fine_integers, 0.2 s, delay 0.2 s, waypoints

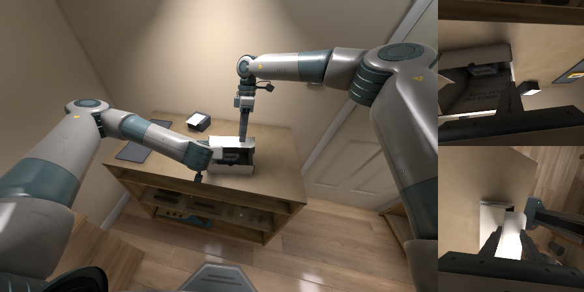R 616 -43 209, -31 0 -95, -95 0 31, 50. L 590 99 138, 74 3 -68, -6 100 -2, 2. Base. Camera 139 10 619, 70 7 -71, 10 -100 0
61613,-4282,20914,20576,-20477,-3247,5039,58991,9938,13784,-795,23135,51,193,0,0,0

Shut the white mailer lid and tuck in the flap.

61314,-4066,19827,20637,-20466,-3193,5039,58998,9796,13805,-840,23184,41,0,54,2,3
